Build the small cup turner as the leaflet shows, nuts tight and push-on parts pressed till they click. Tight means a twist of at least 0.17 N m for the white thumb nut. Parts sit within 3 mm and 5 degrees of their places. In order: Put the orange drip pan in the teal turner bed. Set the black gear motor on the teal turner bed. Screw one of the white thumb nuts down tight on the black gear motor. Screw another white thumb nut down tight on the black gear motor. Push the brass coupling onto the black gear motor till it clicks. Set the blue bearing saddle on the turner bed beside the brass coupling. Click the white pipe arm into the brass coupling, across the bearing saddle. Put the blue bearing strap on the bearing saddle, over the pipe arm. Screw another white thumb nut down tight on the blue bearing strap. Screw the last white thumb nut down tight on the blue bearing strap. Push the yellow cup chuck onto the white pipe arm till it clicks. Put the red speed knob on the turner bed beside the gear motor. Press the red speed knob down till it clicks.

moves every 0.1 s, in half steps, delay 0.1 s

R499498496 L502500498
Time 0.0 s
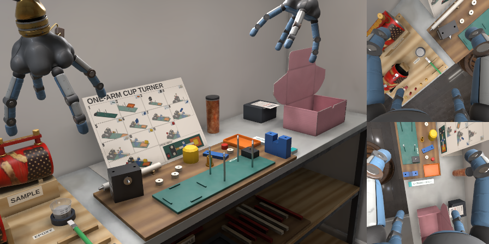C519 R583533538455589493513514598196t500390679i609500679m500609679r391500679e694515493 L425551433501597525574482565196t500610679i610500679m500390679r390500679e524477444

R502504498 L502504498
R502516498e497516505 L499518496e496518499
R502532498e497534507 L499534496e496536499
R499546496e497544505 L500548498e498546498
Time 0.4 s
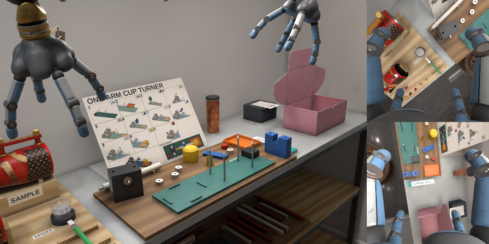C519 R583537538455589493513514598196t500390679i609500679m500609679r391500679e694520493 L425555433501597525574482565196t500610679i610500679m500390679r390500679e524481444

R500550498e496544499 L500550500e497546496
R500544498e496542501 L502546498e497544496
R501540496e497540505 L501540496e498542498
R501534496e498538509 L501532496e496538501
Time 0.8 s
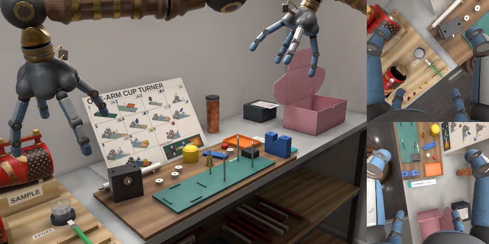C519 R583547538455589493513514598196t500390679i609500679m500609679r391500679e694529492 L425565433501597525574482565196t500610679i610500679m500390679r390500679e524491444

R501520496e497526513 L501520496e496528501
L500506498
hold
hold
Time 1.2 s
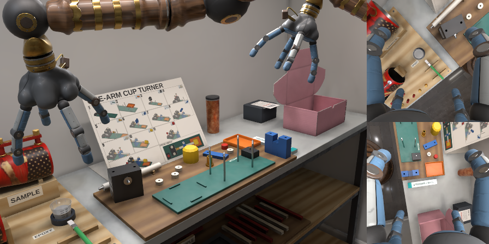C519 R583550538455589493513514598196t500390679i609500679m500609679r391500679e694533493 L425568433501597525574483565196t500610679i610500679m500390679r390500679e524494444

hold
hold
R500498498 B503501499
B511504498
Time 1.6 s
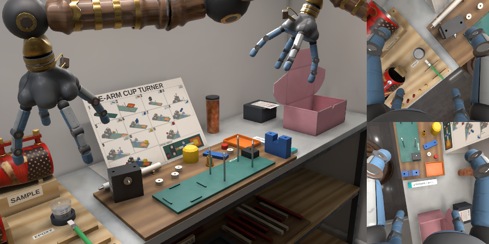C519 R583550538455589493513514598196t500390679i609500679m500609679r391500679e694533493 L425568433501597525574483565196t500610679i610500679m500390679r390500679e524494444

B522509495
B530512493
B534513493
B531512494
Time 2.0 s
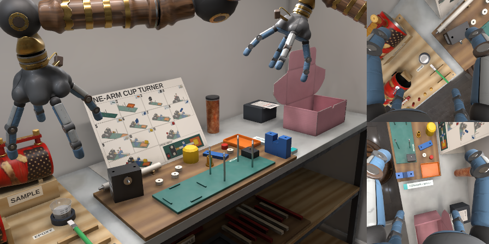C519 R574550545455589494515514598196t500390679i609500679m500609679r391500679e685533498 L414568443502597525575482563196t500610679i610500679m500390679r390500679e514494452

B523510495
B511505497
hold
hold
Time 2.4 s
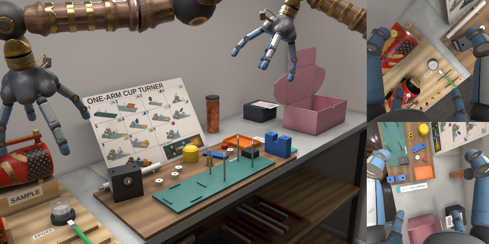C519 R569550548455589494516514598196t500390679i609500679m500609679r391500679e680533500 L408568448502597525576482563196t500610679i610500679m500390679r390500679e509494456

hold
hold
hold
hold
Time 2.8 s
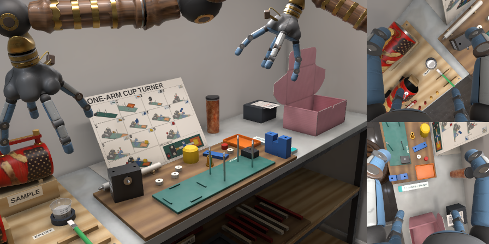C519 R571550548455589494516514598196t500390679i609500679m500609679r391500679e680533500 L410568448502597525576483563196t500610679i610500679m500390679r390500679e509494456

hold
hold
hold
Rt500503500i495500500m500495500r505500500
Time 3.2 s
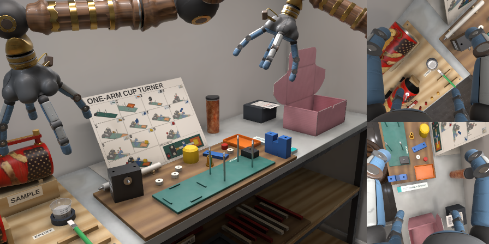C519 R570550548455589494516514598196t500390679i609500679m500609679r391500679e680533500 L409568447502597525576482563196t500610679i610500679m500390679r390500679e509494456

Rt500510502i490500502m500488503r510500502
Rt500540508i489500502m500485503r511500502
Rt500540507i488500501m500486502r512500501
Rt500540503i490500501m500489501r510500501
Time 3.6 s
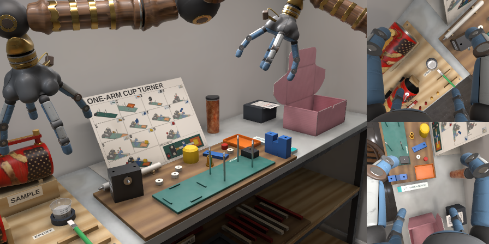C519 R570550548455589494516514598150t500425686i597500681m500594682r403500681e680533500 L409568448502597525576482563196t500610679i610500679m500390679r390500679e509494456

Rt500544493i491500500m500490500r509500500
Rt500546485i491500499m500491499r509500499
Rt500544478i492500499m500492499r508500499
Rt500537476i492500499m500492499r508500499
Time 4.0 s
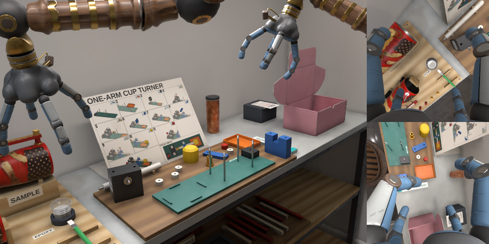C519 R570550548455589494516514598089t500475676i586500680m500583681r414500680e680533500 L409568447502597525576482563196t500610679i610500679m500390679r390500679e509494456

Rt500528480i493500498m500492498r507500498
Rt500522484i494500499m500492498r506500499
Rt500520485
Rt500518484i499500500r501500500
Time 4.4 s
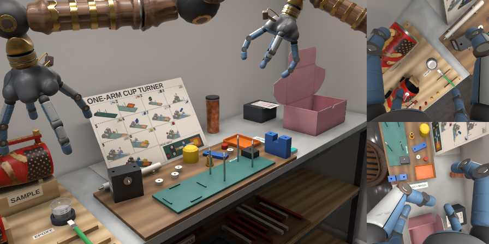C519 R570550548455589494516514598037t500517648i578500679m500573679r422500679e680533500 L409568448502597525576482563196t500610679i610500679m500390679r390500679e509494456

Rt500518475
R499498496t500512479
R499496494t500506487
hold
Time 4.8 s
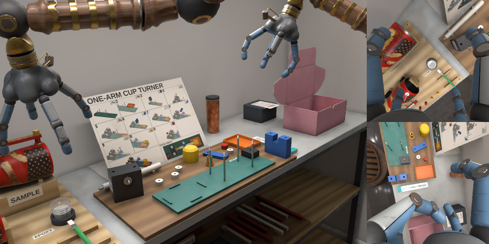C519 R570550548455589494516514598019t500534623i577500679m500572679r423500679e680533500 L409568448502597525576482563196t500610679i610500679m500390679r390500679e509494456

hold
hold
R493506497503504493500
R485518497505512485500
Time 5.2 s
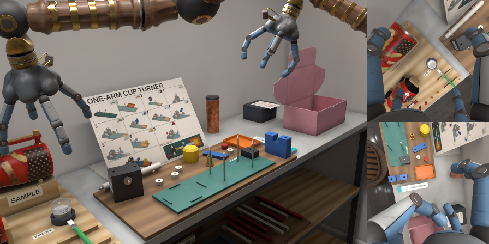C519 R570550548456589495517514598018t500534621i577500679m500572679r423500679e680533500 L409568447502597525576482563196t500610679i610500679m500390679r390500679e509494456

R474542493508522472500
R464568493514532460500
R456588493519538455500e421490545
R455602491523540452500e419474562
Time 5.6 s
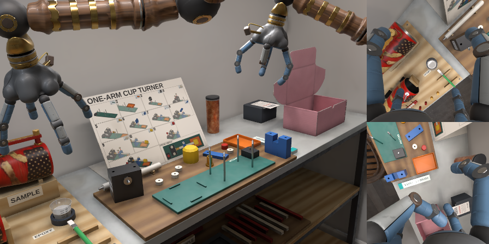C519 R563564548483598510540498592018t500534621i577500679m500572679r423500679e668531508 L409568447502597525576483563196t500610679i610500679m500390679r390500679e509494456

R460606492526538456500e409474556
R462604496525534462500e398492529
R466600495526530468500e393504508
R470592494525526470500e395506497
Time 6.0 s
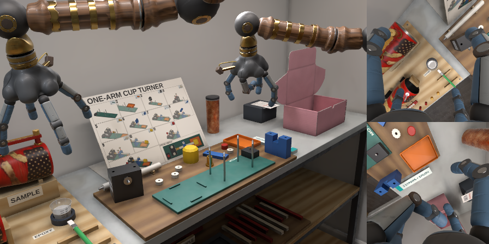C519 R556587549517595527557468576019t500534622i577500679m500572679r423500679e648529515 L409568448502597525576483563196t500610679i610500679m500390679r390500679e509494456

R474586493525524472500e394504491
R474586495524524477500e395502485
R476588495522520479500e396500479
R481584496519516482500e401490486
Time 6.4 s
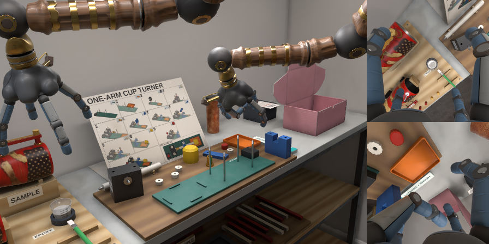C519 R551606548541584537561445558018t500534621i577500679m500572679r423500679e625529512 L409568447502597525576483563196t500610679i610500679m500390679r390500679e509494456

R487566497514510489500e423484495
R494542499507504496500e454490497
R500520498
hold
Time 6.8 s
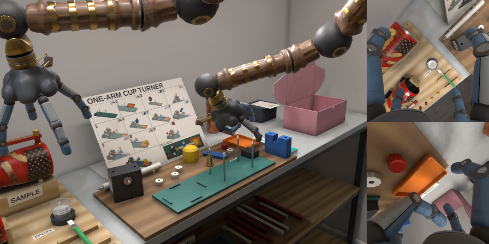C519 R549616548548578540560438551019t500534622i577500679m500572679r423500679e615528511 L409568447502597525576482563196t500610679i610500679m500390679r390500679e509494456

hold
hold
hold
hold
R500500500
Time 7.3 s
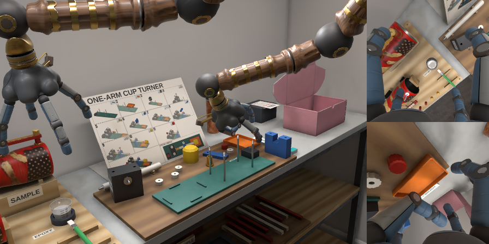C519 R549616548547579540560438551018t500534621i577500679m500572679r423500679e615528511 L409568447502597525576482563196t500610679i610500679m500390679r390500679e509494456

hold
hold
R503506495
R505516493
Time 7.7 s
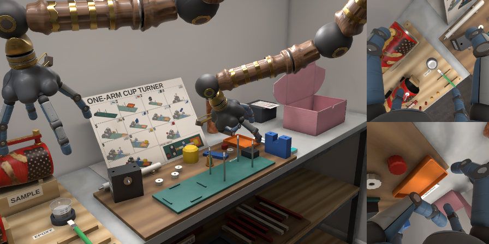C519 R549617548547579540560438551018t500534621i577500679m500572679r423500679e615528511 L409568447502597525576482563196t500610679i610500679m500390679r390500679e509494456

R503524493500502500500
R501526496
R504522497
R502512498
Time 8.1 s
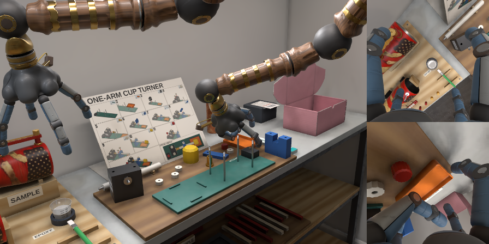C519 R549621548548579539560438551018t500534622i577500679m500572679r423500679e613529509 L409568447502597525576482563196t500610679i610500679m500390679r390500679e509494456

R502504500
Rr500497501
Rr499495501
Rr499493501
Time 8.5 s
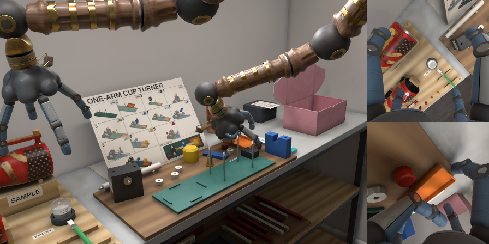C519 R549623547548579539560438551018t500534621i577500679m500572679r423502679e612529508 L409568447502597525576482563196t500610679i610500679m500390679r390500679e509494456

Ri488500500r499494500
R504502499r519495500
Ri486500500r520495500
Ri480499499
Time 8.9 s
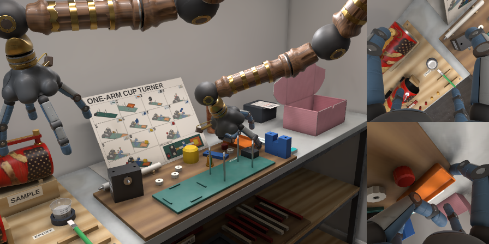C519 R549623547548579539560438551019t500534622i574501679m500572679r425501679e612529509 L409568447502597525576482563196t500610679i610500679m500390679r390500679e509494456

Ri476499497
Ri476498497
hold
Ri476498497
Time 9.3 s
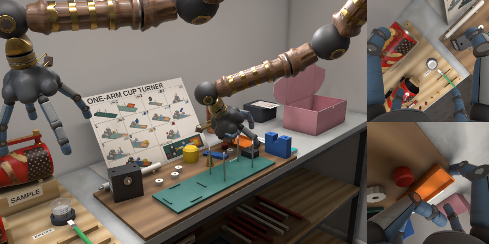C519 R549623548548579539560438551018t500534621i572500680m500572679r431502680e612529509 L409568447502597525576482563196t500610679i610500679m500390679r390500679e509494456

hold
hold
hold
Ri492500499r506498499
Ri486501497r509497498
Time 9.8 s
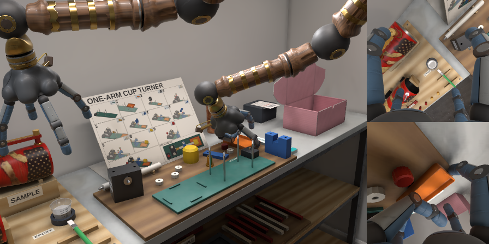C519 R549623548548579539560438551018t500534621i572500680m500572679r431502679e612529509 L409568447502597525576482563196t500610679i610500679m500390679r390500679e509494456

Ri482501497r512495497
Ri477500497r514493497
Rr514491498
Ri476500497r513490499
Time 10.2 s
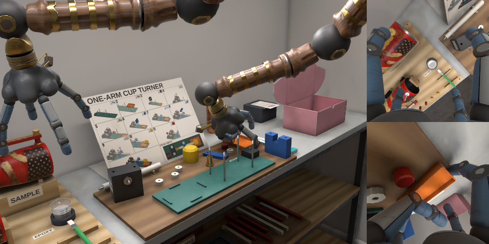C519 R549623548548579539560438551018t500534622i572500679m500572679r435501678e612529509 L409568447502597525576482563196t500610679i610500679m500390679r390500679e509494456

hold
hold
hold
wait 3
R505494495
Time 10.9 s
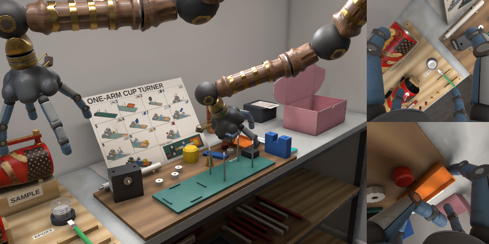C519 R549623548548579539559438551018t500534622i572500679m500572679r436500678e612529509 L409568447502597525576482563196t500610679i610500679m500390679r390500679e509494456

R505482495
R500454492e509492514
R497428484502500502500e512486520
R488408474500496502500e511484522
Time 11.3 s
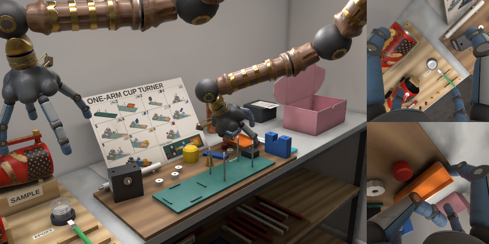C519 R549619547547579539560438551018t500534622i568500679m500572679r434491679e614529510 L409568448502597525576482563196t500610679i610500679m500390679r390500679e509494456

R479402457496488503500e506486519
R470406443492474502500e506486517
R463416428488462502500e501486516
R455430413487452505500e497486515
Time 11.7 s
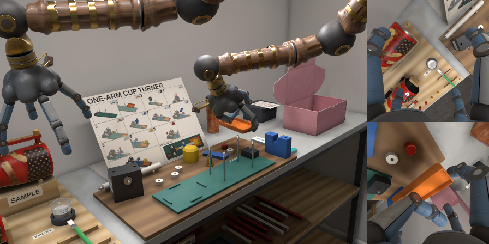C519 R543597537539582543553442562019t500534622i567501679m500572679r433491679e619526515 L409568447502597525576482563196t500610679i610500679m500390679r390500679e509494456

R452442406489448504500e490486512
R449456400491446504500e479486508
R446466397493446504500e470486504
R446476395495448503500e463486499
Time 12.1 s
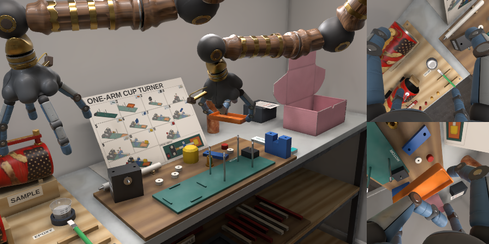C519 R533587519520586547531449580018t500534621i567501679m500572679r433491679e618524517 L409568447502597525576482563196t500610679i610500679m500390679r390500679e509494456

R444486395497450505500e456486497
R444496395499450504500e454488493
R446502395501448504500e451488490
R446512397505446505500e450488486
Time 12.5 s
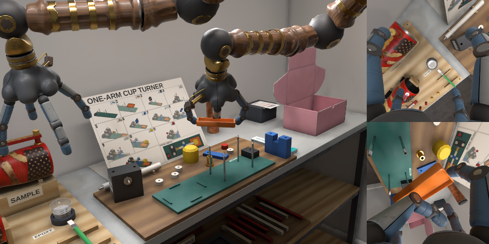C519 R517584494497587549495451587018t500534622i567501679m500572679r433491679e606520515 L409568447502597525576482563196t500610679i610500679m500390679r390500679e509494456

R446524397507446507500e448486484
R449538400509444506500e447486482
R452548408511444506500e450490478
R459564419511452506500e457500468
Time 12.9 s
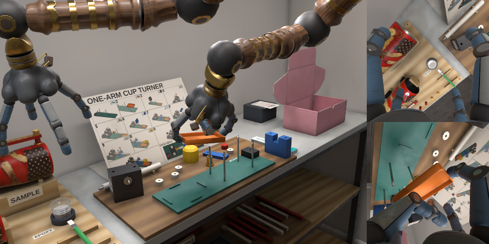C519 R505590472474583549462444574018t500534621i567501679m500572679r433491679e594518510 L409568447502597525576482563196t500610679i610500679m500390679r390500679e509494456

R465578430509462504500e463510461
R473588448505476503500e475518456
R483586467e485524458
R494566483500496502500
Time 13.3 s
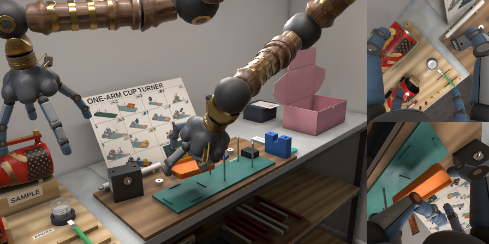C519 R496607459461579547448439560018t500534622i567501679m500572679r433491679e587521501 L409568447502597525576482563196t500610679i610500679m500390679r390500679e509494456

R501540494
R502518500
hold
R502498502
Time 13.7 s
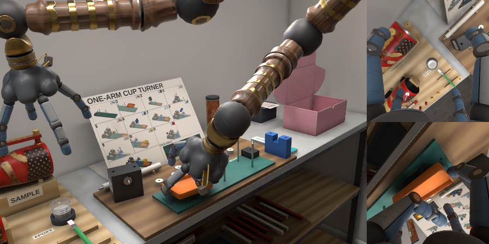C519 R496615457460579547447439559018t500534622i567501679m500572679r433491679e587524498 L409568447502597525576482563196t500610679i610500679m500390679r390500679e509494456

hold
hold
hold
R504498501
hold
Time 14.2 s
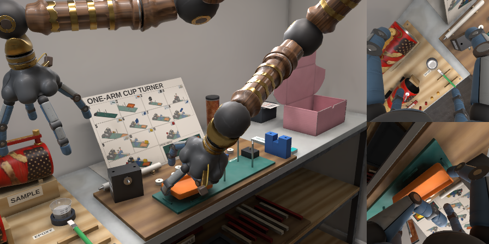C519 R496615457460579547447439559018t500534621i567501679m500572679r433491679e587523498 L409568447502597525576482563196t500610679i610500679m500390679r390500679e509494456

hold
hold
hold
R500498498502498500500
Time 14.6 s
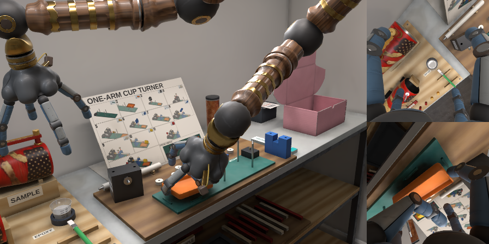C519 R496615457460579547447439559018t500534622i567501679m500572679r433491679e587523498 L409568447502597525576482563196t500610679i610500679m500390679r390500679e509494456

R495498497505496497500
R493498497509494496500
R493498497510494498500
R497500496
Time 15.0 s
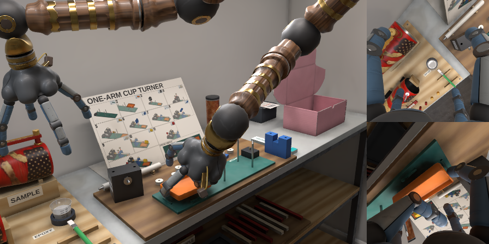C519 R494615457460577549444437553018t500534622i567501679m500572679r433491679e584523496 L409568447502597525576482563196t500610679i610500679m500390679r390500679e509494456

R502502500502500500500
R502508502
R502512500
R504512497e495498497
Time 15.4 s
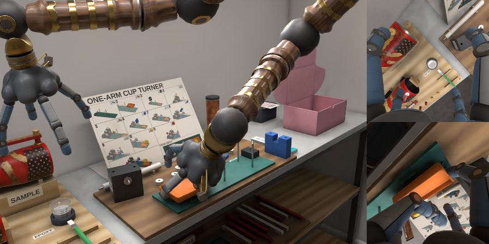C519 R494617457460577550443437553018t500534621i567501679m500572679r433491679e584523495 L409568447502597525576482563196t500610679i610500679m500390679r390500679e509494456

R504508499
R502506500
R502504500
hold
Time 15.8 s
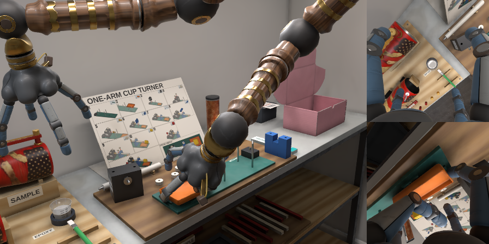C519 R494619457460577550444436553018t500534622i566502679m500572679r432491679e583523494 L409568447502597525576482563196t500610679i610500679m500390679r390500679e509494456

hold
R504502499504498501500
R504504497507496503500
R504506497506498501500
